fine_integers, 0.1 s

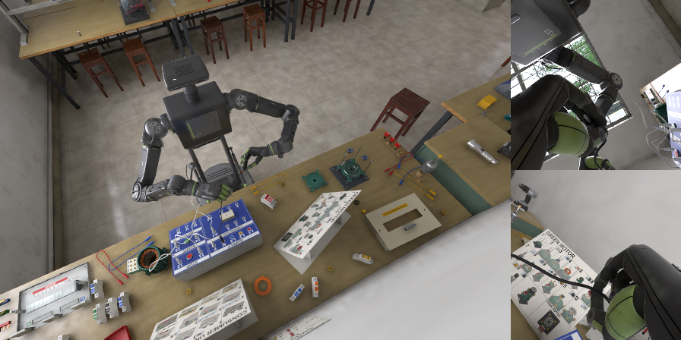R 507 -29 1112, 37 54 -76, 44 62 65, 0, tips 16 42 107, 20 50 108, 7 45 63, -10 43 56, -22 42 51. L 372 106 1053, 48 -85 -20, 87 49 1, 0, tips 16 -42 123, 21 -53 124, 4 -58 126, -12 -52 122, -27 -53 109. Base. Camera 942 -69 2018, -48 18 -86, 43 90 -4
50677,-2873,111167,8344,26435,9814,0,1605,4153,10684,1981,5048,10812,673,4455,6294,-997,4311,5596,-2220,4165,5111,37241,10596,105292,9351,15795,-7436,0,1591,-4172,12349,2085,-5333,12378,353,-5829,12575,-1231,-5185,12152,-2735,-5321,10930,0,0,0

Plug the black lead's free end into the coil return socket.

50669,-2887,111169,8345,26434,9817,0,1829,5074,10213,2109,4250,10206,671,4457,6285,-1004,4320,5651,-2149,4206,5138,37239,10598,105294,9347,15794,-7440,0,1180,-5107,11993,2062,-5227,12327,472,-4536,11884,-1232,-5180,12154,-2741,-5315,10931,0,7,-1
